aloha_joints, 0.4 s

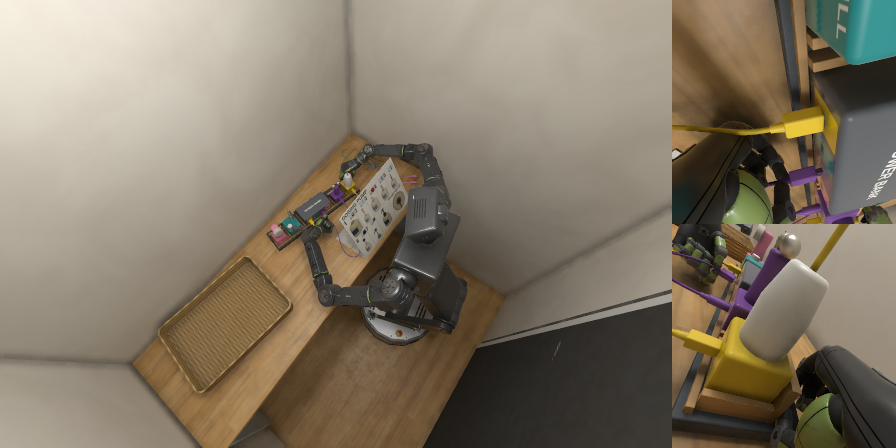R joints 58 62 -75 69 141 -45 -74, 545 -337 21, 14 31 -94, 64 70 32, 0, tips 16 38 106, 19 57 108, 7 43 75, -10 40 66, -21 39 59. L joints 51 18 -58 75 90 -61 132, 518 -83 53, 6 -100 -4, 11 -4 99, 0, tips 16 -39 104, 19 -54 106, 7 -45 62, -10 -43 56, -22 -42 50. Torso joints 446. Base. Camera 42 524 1449, 26 -37 -89, -88 -46 -7
[0.887, 0.316, -1.021, 1.309, 1.573, -1.070, 2.303, 0.00, 0.016, -0.039, 0.104, 0.019, -0.054, 0.106, 0.007, -0.045, 0.062, -0.010, -0.043, 0.056, -0.022, -0.042, 0.050, 1.018, 1.084, -1.314, 1.203, 2.455, -0.783, -1.299, 0.00, 0.016, 0.038, 0.106, 0.019, 0.057, 0.108, 0.007, 0.043, 0.075, -0.010, 0.040, 0.066, -0.021, 0.039, 0.059, 0.446, 0.000, 0.000, 0.000]

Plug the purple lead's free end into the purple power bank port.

[0.889, 0.339, -1.038, 1.345, 1.584, -1.046, 2.310, 0.00, 0.020, -0.052, 0.098, 0.022, -0.039, 0.098, 0.007, -0.045, 0.062, -0.011, -0.043, 0.055, -0.022, -0.042, 0.050, 1.016, 1.090, -1.314, 1.214, 2.455, -0.777, -1.297, 0.00, 0.018, 0.037, 0.106, 0.019, 0.057, 0.108, 0.007, 0.043, 0.075, -0.010, 0.040, 0.067, -0.021, 0.039, 0.059, 0.446, 0.000, 0.000, 0.000]
